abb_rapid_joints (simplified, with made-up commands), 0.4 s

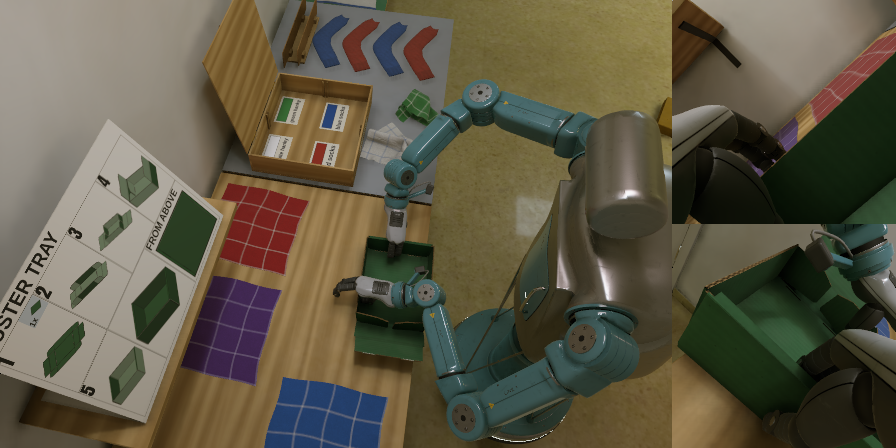R joints 88 32 -102 87 -67 45 123, 483 -70 21, 0 1 -100, -10 99 1, 4, tips 17 45 123, 21 63 125, 5 64 124. L joints 41 27 -63 107 -23 -73 74, 564 110 32, 50 4 -87, -87 -6 -50, 60, tips 16 -10 121, 21 -86 125, 4 -86 125. Torso joints 252. Base. Camera 467 628 1256, 13 -50 -85, -97 -25 0
T_ROB_R: MoveAbsJ [88.4,32.4,-102.5,87.2,-67.0,44.9,123.3], v10, fine, tool0;
T_ROB_R: g_MoveTo 3.8;
T_ROB_R: Set_thumb [16.5,44.7,122.9];
T_ROB_R: Set_index [21.4,63.2,124.6];
T_ROB_R: Set_middle [4.7,63.8,123.7];
T_ROB_L: MoveAbsJ [41.1,27.0,-63.0,107.4,-23.1,-73.0,74.2], v10, fine, tool0;
T_ROB_L: g_MoveTo 60.4;
T_ROB_L: Set_thumb [15.8,-10.5,120.9];
T_ROB_L: Set_index [21.3,-85.9,125.4];
T_ROB_L: Set_middle [4.0,-85.7,125.4];
Set_torso [251.8];
Set_base [0.0,0.0,0.0];

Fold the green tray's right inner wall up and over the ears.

T_ROB_R: MoveAbsJ [90.5,30.0,-105.2,86.8,-70.1,45.5,128.0], v30, fine, tool0;
T_ROB_R: g_MoveTo 0.0;
T_ROB_R: Set_thumb [17.2,64.4,114.2];
T_ROB_R: Set_index [20.2,49.4,119.9];
T_ROB_R: Set_middle [4.8,58.0,121.5];
T_ROB_L: MoveAbsJ [40.6,26.8,-63.5,106.1,-24.0,-72.2,75.1], v30, fine, tool0;
T_ROB_L: g_MoveTo 77.7;
T_ROB_L: Set_thumb [17.9,8.0,120.4];
T_ROB_L: Set_index [21.4,-86.4,125.4];
T_ROB_L: Set_middle [4.1,-85.6,124.9];
Set_base [0.1,0.0,0.0];
